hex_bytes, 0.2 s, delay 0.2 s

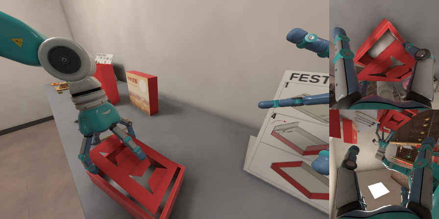R 186 58 140, -97 17 17, -23 -57 -78, 126, tips 0 -73 123, 92 0 112, 0 73 123, -92 0 113. L -124 231 194, 22 97 -13, 48 1 88, 100, tips 0 59 123, 93 0 112, 0 -55 123, -94 0 111. Base. Head -8 29. Camera 317, 0 49 87, 100 0 0

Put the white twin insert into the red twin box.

8008008008008008000008008008008008008008008008008008008007D87FE8388067C77FF541800800800800800800800800800800800800800800800800800
